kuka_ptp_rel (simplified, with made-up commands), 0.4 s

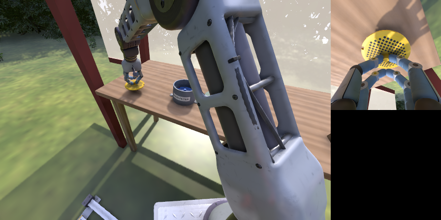R joints -29 35 79 -5 43 -78, 968 338 68, 36 13 -92, -34 94 0, 8, tips 18 -11 146, 18 13 146, -18 5 144, -18 -6 144. Torso joints 195. Base. Head -3 42. Camera 333 186 394, 74 -4 -67, -5 -100 0

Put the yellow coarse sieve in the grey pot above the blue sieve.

PTP_REL {A1 5.28, A2 -8.18, A3 8.88, A4 4.31, A5 -1.14, A6 -10.26}
GRIP(0.0)
